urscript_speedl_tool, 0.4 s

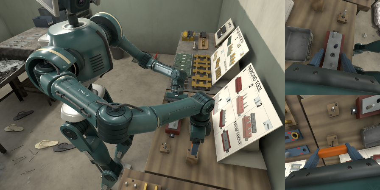R 172 607 446, -1 100 -2, 26 2 97, 79. L 129 679 676, -14 82 -55, -97 1 26, 56. Base. Camera 1548, -4 62 78, 100 6 0

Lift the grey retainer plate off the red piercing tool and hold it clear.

speedl(in_tool([0.000, 0.000, 0.034, 0.00, 0.00, 0.00]), a=5) # right
rq_move(105) # right
speedl(in_tool([-0.002, 0.001, 0.004, 0.00, 0.00, 0.00]), a=5) # left
rq_move(125) # left
set_base([0.000, 0.000, 0.000])
